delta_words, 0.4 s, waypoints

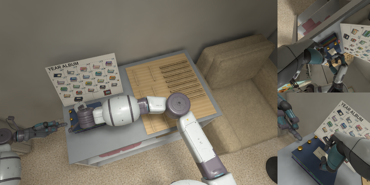R -338 992 331, -2 100 0, -55 -1 84, 14, tips 24 34 133, 26 83 135, 9 54 93. L -466 928 254, 94 -18 30, -17 -98 -5, 0, tips 44 -96 117, 40 -136 150, 8 -50 80. Base. Camera 1080, 0 90 44, 100 0 0

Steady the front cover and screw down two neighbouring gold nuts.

R right 19 down 22 away 18 cw 6t500500500i500500500m500500500 L right 5 down 6 away 2 tipaway 0t500499500i500500500m500500500 B500500500
